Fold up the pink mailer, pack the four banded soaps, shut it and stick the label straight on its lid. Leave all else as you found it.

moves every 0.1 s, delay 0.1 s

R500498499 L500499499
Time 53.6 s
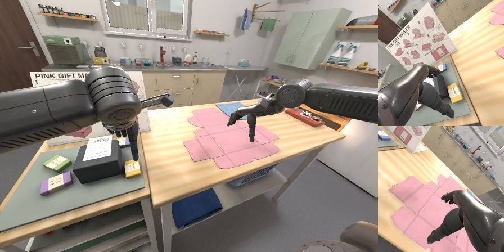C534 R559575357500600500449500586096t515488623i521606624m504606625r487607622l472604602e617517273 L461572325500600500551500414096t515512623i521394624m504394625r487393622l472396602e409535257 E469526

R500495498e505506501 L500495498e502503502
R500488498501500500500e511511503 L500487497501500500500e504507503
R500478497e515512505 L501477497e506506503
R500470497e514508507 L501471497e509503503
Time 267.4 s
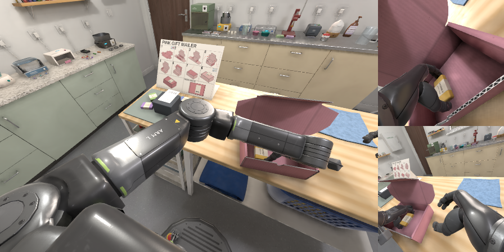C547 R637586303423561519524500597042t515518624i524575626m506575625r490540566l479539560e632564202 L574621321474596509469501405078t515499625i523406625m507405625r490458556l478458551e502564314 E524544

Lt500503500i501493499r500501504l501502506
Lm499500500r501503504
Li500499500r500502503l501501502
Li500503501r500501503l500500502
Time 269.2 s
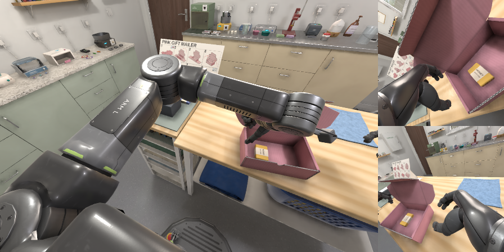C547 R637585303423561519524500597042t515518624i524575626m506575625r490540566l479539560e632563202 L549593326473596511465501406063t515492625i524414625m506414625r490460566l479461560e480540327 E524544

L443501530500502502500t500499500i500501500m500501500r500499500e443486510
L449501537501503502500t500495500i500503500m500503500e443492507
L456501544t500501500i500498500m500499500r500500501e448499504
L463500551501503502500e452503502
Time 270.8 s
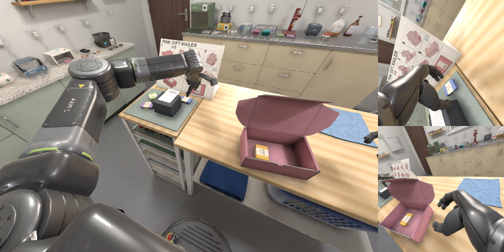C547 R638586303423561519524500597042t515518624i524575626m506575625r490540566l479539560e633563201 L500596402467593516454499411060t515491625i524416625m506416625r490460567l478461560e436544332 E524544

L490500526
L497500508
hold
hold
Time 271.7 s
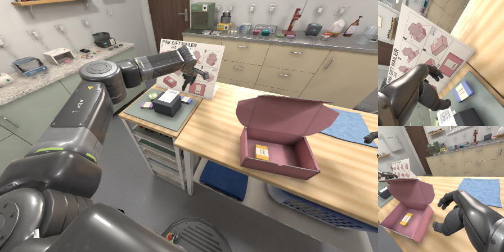C547 R638586303423561519524500597042t515518624i524575626m506575625r490540566l479539560e633563201 L495597415468593518452500412060t515491625i524415625m506416625r490460567l478461560e440546333 E524544

L496550498497501493500
L497543499t500499500i500501500m500501500e500519500
L499534499t500492500i500505500m500504500r500500498l500499498
L500522499t500499500i500501500m500501500r500500499l500500499
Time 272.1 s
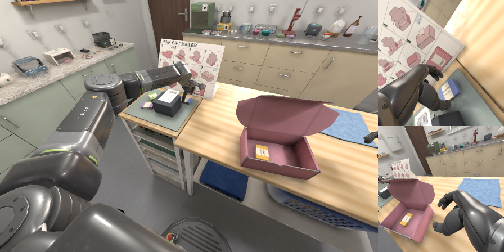C547 R638585303423561519524500597042t515518624i524575626m506575625r490540566l479539560e633563201 L494615414476596514451500413063t515492625i524414625m506414625r490460567l478461560e438555332 E524544

L499511499t501491499i500505500m500505499r500500498l501500498
Lt500503499i500498500m500499500r500500501l501500501
L498504499i501498500
Lt500503500i501505500m500504500l500500501
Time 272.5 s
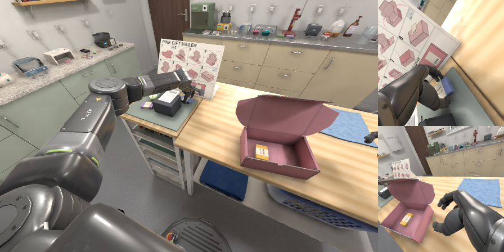C547 R638585303423561520524500597042t515518624i524575626m506575625r490540566l479539560e633563202 L495619415476596515451501413053t515486624i523418625m506418625r490460565l479461558e438557333 E524544

Lm500505500
hold
Li501505500m500504500
Lm500505500
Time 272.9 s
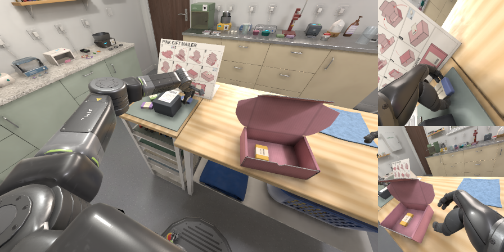C547 R638585303423561519524500597042t515518624i524575626m506575625r490540566l479539560e633563202 L495620415477596515451502413054t515489624i523419625m506421625r490460566l479461559e438557333 E524544

hold
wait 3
Lt500499500i501500500
Lt500490499i500504500m500504499r500500499l500500499
Lt501479497i500510499m500509497r500500497l500500498
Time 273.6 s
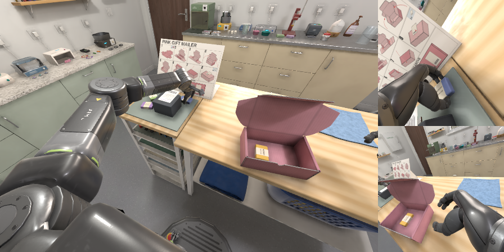C547 R638585303423561519524500597042t515518624i524575626m506575625r490540566l479539560e633563202 L495619415477596515451502413051t515489624i523419625m506426625r490460566l479461559e438557333 E524544

Lt502469493i499516498m500514495l501500497
Lt502470493i499518498m500516495r500500497
Lt501471492i499518497m500522493r500500497l501499497
Lr500500497
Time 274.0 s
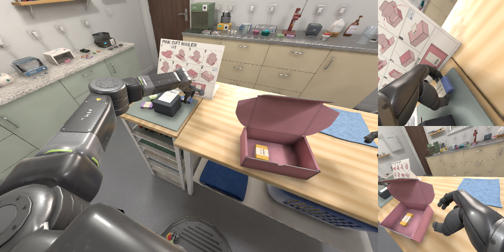C547 R637585303423561519524500597042t515518624i524575626m506575625r490540566l479539560e633563202 L495620415477596515451502413043t517481624i523422625m506425625r490460563l479461557e438557333 E524544

Lt500472493r500500497l500500498
Lt500474494i500514498m499518495r500500497l500500498
Lt499477495i500512499m499517496l500500498
L498501497t499481496i500510499m499514496r500499497l500499498
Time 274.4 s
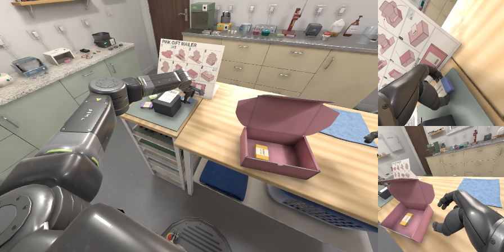C547 R637585303423561519524500597042t515518624i524575626m506575625r490540566l479539560e633563201 L495619415477596515451502413042t516482624i523424625m507425625r490460560l479460554e438557333 E524544

L504488497t499484497i500509499m500513497l500499498
L510472496t499486498i500507499m500512497
L511451495499501500500i500505499m500512496r499499499l500499499
L508441491499502500500t499486498e496472498
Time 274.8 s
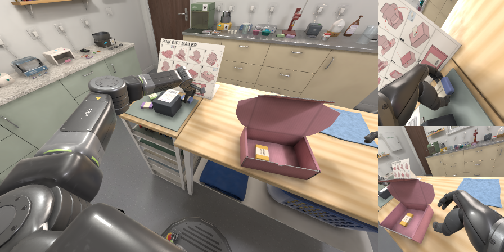C547 R638585303423561519524500597042t515518624i524575626m506575625r490540566l479539560e633563201 L497616414476596514451501413043t515483624i523425625m506426626r491459557l479459552e439555332 E524544

L507445478499506500500t500486498i500503500r499499499e487472497
L510457464500509500500t500484498r500498499e481477496
L513475451500512500500t500483497i500504500m499512497e475486494
L516488444500514500500e476492494
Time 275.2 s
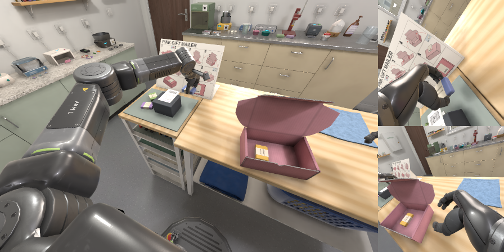C547 R638585303423561519524500597042t515518624i524575626m506575625r490540566l479539560e633563201 L501597407477596515446500416043t515484625i524425625m506427625r490458556l478459551e435546332 E524544

L518496440499515500500e478497494
L518500439499515500500t500485497e483497495
L518499440499515500500
L518499440500515500500
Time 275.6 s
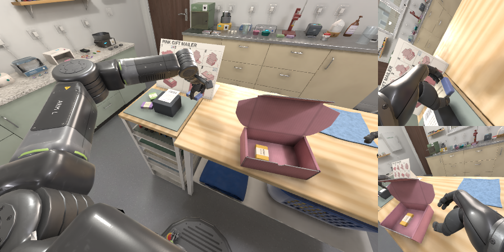C547 R638585303423561519524500597042t515518624i524575626m506575625r490540566l479539560e633563202 L508594385480596519431500428043t515484624i524425626m506427626r490457556l478459551e426543330 E524544

L518500439499516500500
L518500439499516500500
L519500440499515500500
L520500440499515500500e508496502
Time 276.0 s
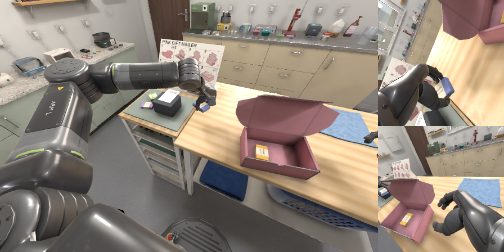C547 R638585303423561519524500597042t515518624i524575626m506575625r490540566l479539560e633563202 L515594363484596523418500443043t515485624i524425626m506427626r490457556l478459551e424543329 E524544

L524500443499516500500e515496504
L528500446500517500500e522494505
L536501450500517500500
L542501456500517500500
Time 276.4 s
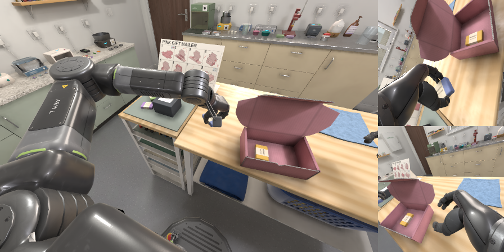C547 R638586303423561519524500597042t515518624i524575626m506575625r490540566l479539560e633564202 L524594342489596526408500461043t515485624i524425626m506427626r490457556l478459551e429542330 E524544

L548502464499516500500
L553501471499516499500e550500505
L555501478499516499500e551500502
L557502481500516499500e553502499
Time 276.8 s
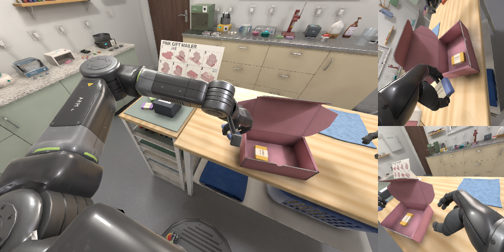C547 R638586303423561519524500597042t515518624i524575626m506575625r490540566l479539560e633564202 L542596328494596527402500482043t515485624i524425626m506427626r490457556l478459551e445542333 E524544

L558501483500515499500t501484498e553505496
L558502483500515499500e555505492
L558502484500515499500
L558503484500515499500
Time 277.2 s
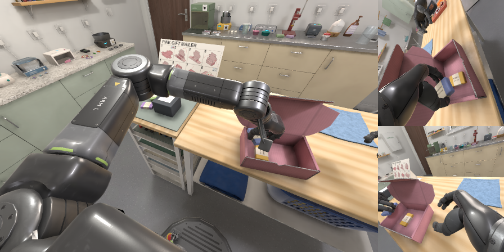C547 R637585303423561519524500597042t515518624i524575626m506575625r490540566l479539560e632563202 L564596321500596527400499502043t515485624i524425626m506427626r490457556l478459551e465543332 E524544

L558502485500515499500
L555502486501514499500
L537501490501510499500
hold
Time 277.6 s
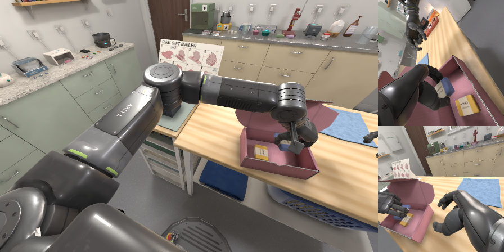C547 R637586303423561519524500597042t515518624i524575626m506575625r490540566l479539560e632563202 L587598315505596527402499521043t516485624i524425626m506427626r490457556l478459551e484547326 E524544

L500498500500501499500
Lt500485498i500503499m500510497
hold
L499510499e503503499
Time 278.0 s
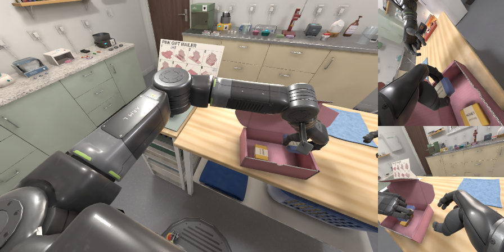C547 R637586303423561519524500597042t515518624i524575626m506575625r490540566l479539560e632563202 L591598314507596527403500525043t516485624i524425625m506427626r490457556l478459551e488548324 E524544

L500529499t500483497i499504499m500511496e503513499
L499544499t500481497i499505499m500512496e503522499
L498548500e503526498
L498541499t500480497m500513496e503527497
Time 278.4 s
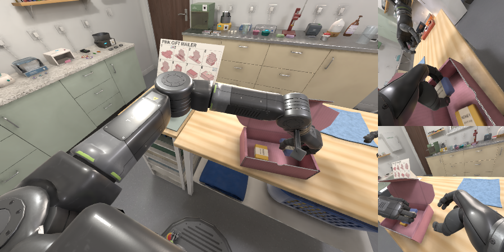C547 R637585303423561519524500597042t515518624i524575626m506575625r490540566l479539560e632563202 L591607314507596527403500525043t516485624i523425625m506427625r490457556l478459551e488552324 E524544

L498533499e502529497
L499522498t500490499i500503500m500507498e501525497
Lt500500499i500501500m499500500
Lt500501500i500499500m500499500
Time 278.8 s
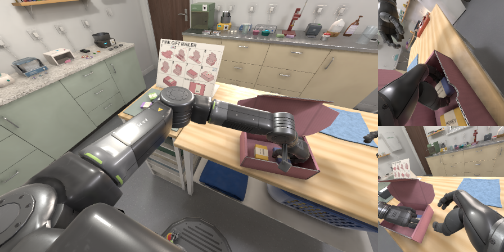C547 R637585303423561519524500597042t515518624i524575626m506575625r490540566l479539560e632563202 L591620314507596526403500525043t516485625i523425625m506427625r490457556l478459551e489562323 E524544

L498501500t500501500i500497500m500498500
Lt500501500i500496500m500497500
Lt500502500i500495500m500497500
Lt500507500i500488501m500489500r500501504l500500502
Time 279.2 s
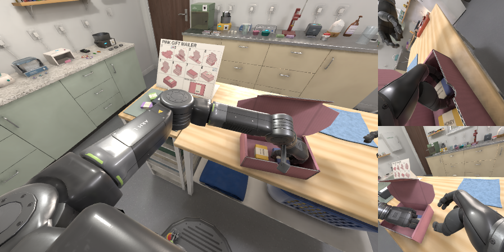C547 R637585303423561519524500597042t515518624i524575626m506575625r490540566l479539560e632563202 L591621314507596527403500525048t515488624i523425624m506425626r490457556l478459551e489563323 E524544

Lt500506500i501485501l500501503
Lt500503500i501484501r500502507l501502506
Lt500499500i502487500
Lr500500503l500500503
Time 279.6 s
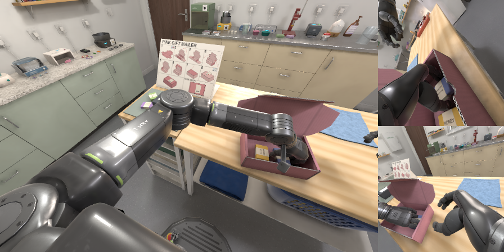C547 R637585303423561519524500597042t515518624i524575626m506575625r490540566l479539560e633563202 L591621314507596527403501525064t515493624i523413626m506415626r490459561l479460555e489563323 E524544

Lr500500502l500500502
Li501499500r500500502l500500502
Li501500500m500499500
Li501501500
L499496499i502502500r500501501
L499477499i501503500m500498499
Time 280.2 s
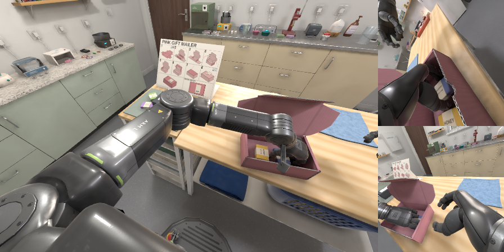C547 R637585303423561519524500597042t515518624i524575626m506575625r490540566l479539560e632563202 L591621314508596526403501525065t515492624i524408625m506415626r490459565l478460559e488563323 E524544

L498454500i501504500
L492438501500498500500i499505500
L483440503500495500500t500504500i499500500m500496500e485465508
L467453508499489499500t500510500i499493500m500492500e471470513
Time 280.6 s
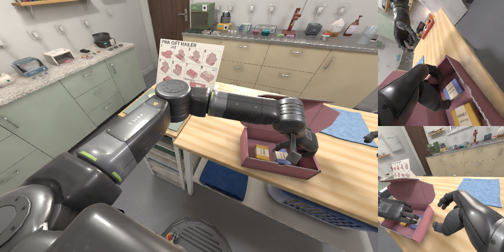C547 R637585303423561519524500597042t515518624i524575626m506575625r490540566l479539560e632563202 L590605314507596527403500524063t515492624i524413625m506413625r490460566l479460559e487556324 E524544

L452468513498484498500t500515500i499488500m500487501e460478516
L442484516498480498500t500513500i500490501m500488501e450488517
L438493516498479498500t500508499m500492500e449493514
L438499516498479498500i500496500
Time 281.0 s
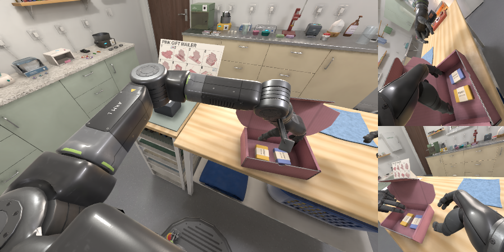C547 R637586303423561519524500597042t515518624i524575626m506575625r490540566l479539560e632563202 L572594319504596526400504503092t515507624i524400626m506400626r490460566l479460559e473547330 E524544

L437500516498479498500t500501500
L437500517497478498500
L437500517497478498500
L438500520497478498500e447501498
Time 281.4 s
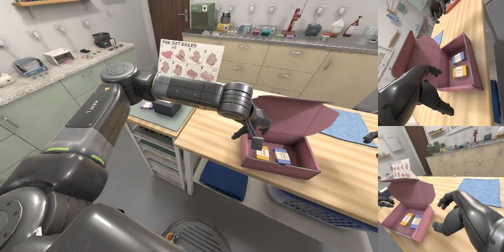C547 R637586303423561519524500597042t515518624i524575626m506575625r490540566l479539560e633563202 L550594325501597524403507475096t515509624i524398625m506398625r490460566l479460559e453547334 E524544

L439500523498478498500e447501495
L442500528498478498500e451500491
L445501531498478498500e453502489
L448501536498478498500
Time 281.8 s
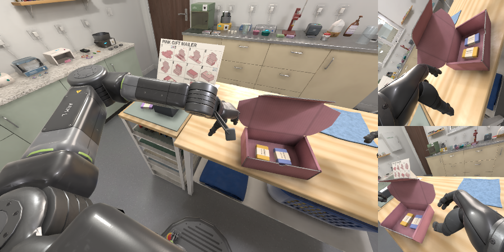C547 R637585303423561519524500597042t515518624i524575626m506575625r490540566l479539560e633563202 L530594333498598521413509452096t515509624i524398625m506398625r490460566l479460559e432548332 E524544

L449502539498478498500
L452500544498478498500
L453500546498478498500
L455500547498478498500e473500487
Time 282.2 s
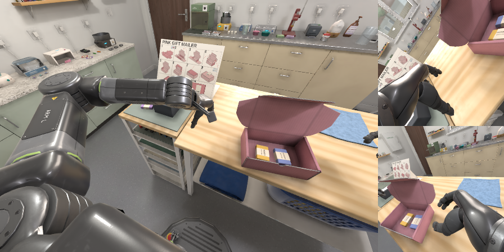C547 R638586303423561519524500597042t515518624i524575626m506575625r490540566l479539560e633564202 L509595349496598517433510427096t515509624i524398625m506398625r490460566l479460559e416550327 E524544

L455500547498479498500
L456500547498479498500
L455500547498478498500
L456501546498478498500
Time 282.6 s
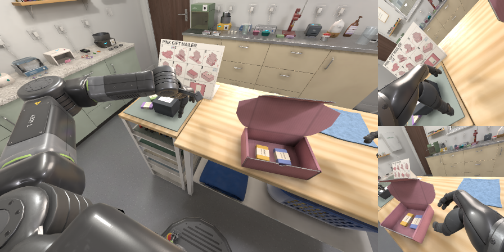C547 R638586303423561519524500597042t515518624i524575626m506575625r490540566l479539560e633564202 L493595367494599512456508411096t515509624i524398625m506398625r490460566l479460559e407550322 E524544

L455500547499478497500
L455500547499479497500e494499496
L455500547499479497500e497497498
L455500547498479498500
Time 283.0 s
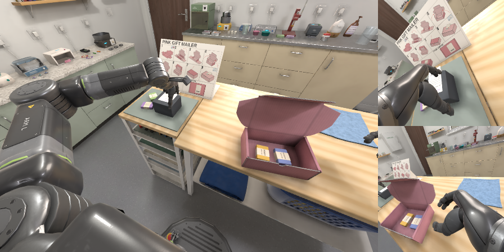C547 R638586303423561519524500597042t515518624i524575626m506575625r490540566l479539560e633563202 L476595385495600508483507402096t515509624i524398625m506398625r490460566l479460559e404551319 E524544

L455500547498478498500
L456500547498478498500
L456501547499478498500
L456500547499478498500
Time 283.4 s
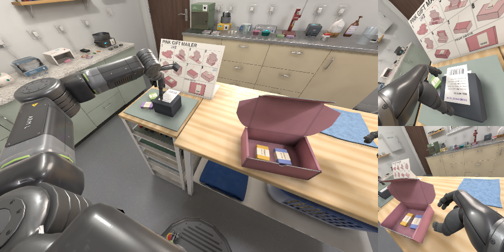C547 R638585303423561519524500597042t515518624i524575626m506575625r490540566l479539560e633563202 L460596402497600503511504401096t515509624i524398625m506398625r490460566l479460559e406551321 E524544

L456500546499479498500e523498512
L458500545499480498500e530497515
L459499543499480498500
L471499530499486499500
